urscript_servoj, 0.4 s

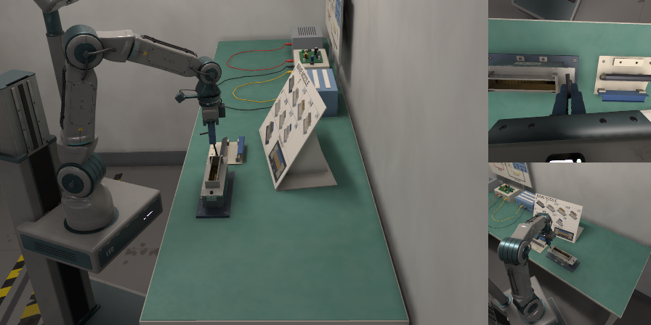R joints -15 6 32 112 -3 63 -162, 345 282 139, 0 0 -100, -50 87 0, 5. Torso joints 361. Base. Camera 1124 -1031 909, -40 78 -49, 90 43 -5
servoj([-0.2626, 0.1047, 0.5526, 1.9494, -0.0598, 1.1069, -2.8221])
rq_move(244)
set_torso([0.361])
set_base([0.000, 0.000, 0.0000])

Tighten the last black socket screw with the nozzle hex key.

servoj([-0.3067, 0.1120, 0.5199, 1.9431, -0.0591, 1.1037, -2.2961])
rq_move(254)
set_base([0.000, 0.000, -0.0001])
